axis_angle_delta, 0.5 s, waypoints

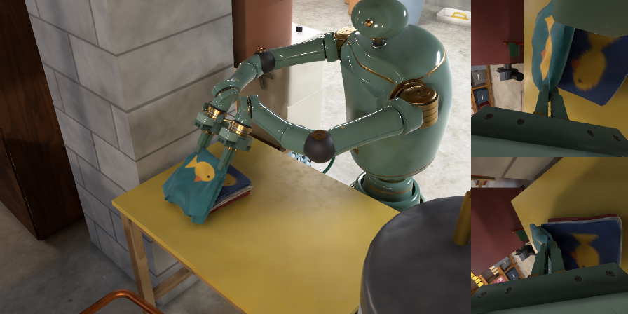R 704 -51 149, 51 24 -82, -76 -31 -57, 7. L 651 67 151, 51 25 -82, -77 -31 -57, 6. Base. Camera 884 1342 1098, -17 -80 -58, -97 23 -3

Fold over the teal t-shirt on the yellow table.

right position: -2.0 -1.5 -2.1; rotation: -0.55 0.36 -0.75 2.2; gripper: 0.5
left position: -1.5 -1.3 -2.3; rotation: -0.67 0.30 -0.68 2.3; gripper: 0.5
base: 0.0 0.0 0.0
